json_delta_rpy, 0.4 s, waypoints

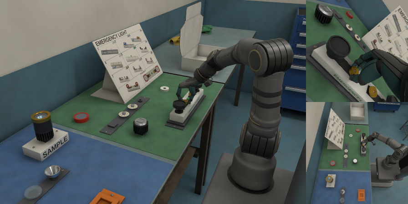R 368 -190 839, 0 0 -100, 100 6 0, 16, tips 9 24 104, 19 53 105, 4 53 105. Base. Camera 59 757 1357, 38 -80 -47, -90 -44 1

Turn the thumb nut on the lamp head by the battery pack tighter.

{"arm": {"position": {"x": -0.1, "y": -0.7, "z": 0.4}, "rotation": {"roll": 0.0, "pitch": 0.0, "yaw": -19.8}, "grip": 0.02, "thumb": {"thumb_x": 7.7, "thumb_y": 27.0, "thumb_z": -11.1}, "index": {"index_x": -2.2, "index_y": -15.0, "index_z": -5.7}, "middle": {"middle_x": 0.3, "middle_y": -13.8, "middle_z": -6.5}}, "base": {"forward": -0.1, "left": 0.0, "turn_left": 0.0}}
